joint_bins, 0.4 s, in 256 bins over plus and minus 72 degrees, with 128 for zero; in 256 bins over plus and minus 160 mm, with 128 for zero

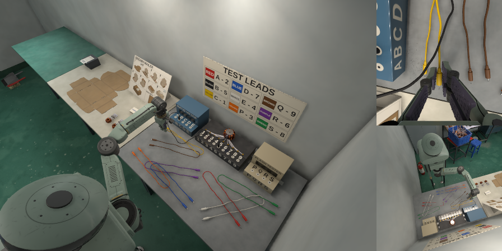R joints -71 109 93 73 -105 -90 -105, 746 348 66, 5 7 -100, -97 -22 -7, 10. Torso joints 599. Base. Camera 262 -396 1122, 44 46 -77, 69 -73 -4

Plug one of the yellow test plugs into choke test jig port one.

119 132 99 146 145 122 160 0 128 128 128 128
